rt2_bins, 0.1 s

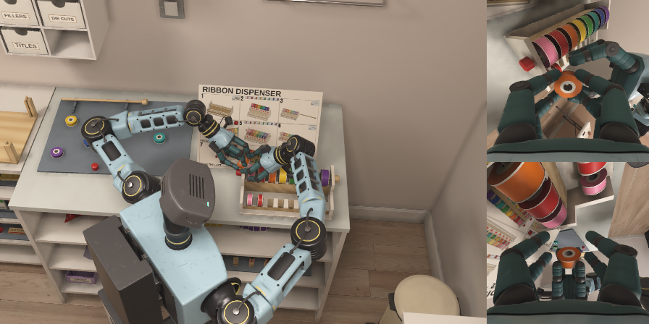R 437 205 160, -34 58 -74, -86 -51 0, 50, tips 19 -33 131, 19 33 131, -19 35 131, -19 -34 131. L 418 236 173, 38 -63 -68, 34 -58 74, 18, tips 19 17 130, 19 -17 130, -19 -19 131, -19 19 131. Base. Camera -261 -671 1544, 38 51 -77, 81 -58 2

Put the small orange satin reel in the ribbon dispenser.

0 128 128 128 128 128 128 140 128 128 128 128 128 128 128 128 128 128 128 128 128 128 128 128 128 128 247 128 128 128 128 128 128 128 128 128 128 128 128 128 128 128
